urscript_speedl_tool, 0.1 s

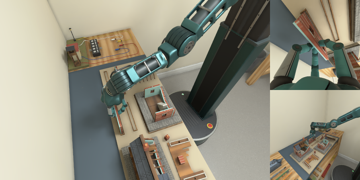R -118 615 333, -4 98 -17, 74 -9 -67, 5, tips 0 -6 151, 17 10 151, -5 3 152. Base. Camera 705, -3 80 60, 100 4 0

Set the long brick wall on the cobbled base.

speedl(in_tool([-0.018, 0.008, -0.121, -0.01, 0.03, 0.00]), a=5)
rq_move(230)
set_thumb([0.000, 0.000, 0.000])
set_index([0.000, 0.000, 0.000])
set_middle([0.010, -0.005, -0.006])
set_base([0.000, 0.000, 0.00])
